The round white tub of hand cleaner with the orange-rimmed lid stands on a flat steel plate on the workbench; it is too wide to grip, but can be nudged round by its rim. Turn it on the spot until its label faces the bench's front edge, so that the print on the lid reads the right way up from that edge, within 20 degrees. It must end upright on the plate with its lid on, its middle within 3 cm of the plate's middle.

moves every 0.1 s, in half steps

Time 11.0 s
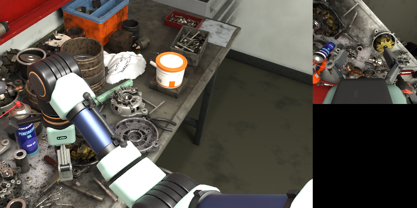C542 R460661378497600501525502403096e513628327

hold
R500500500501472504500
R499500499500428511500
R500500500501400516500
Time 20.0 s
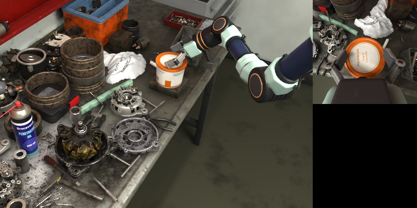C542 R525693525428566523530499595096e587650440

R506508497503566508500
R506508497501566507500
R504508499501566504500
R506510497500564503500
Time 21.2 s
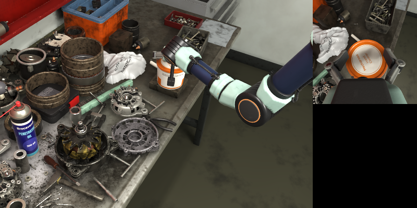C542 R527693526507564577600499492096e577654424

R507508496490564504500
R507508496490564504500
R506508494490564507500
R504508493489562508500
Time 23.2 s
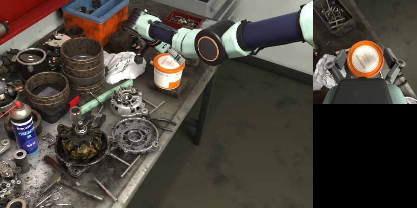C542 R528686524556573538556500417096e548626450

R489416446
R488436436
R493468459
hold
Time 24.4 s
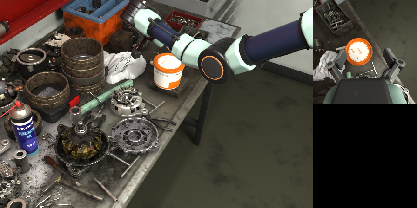C542 R526676514557573538555500417096e551634442

done
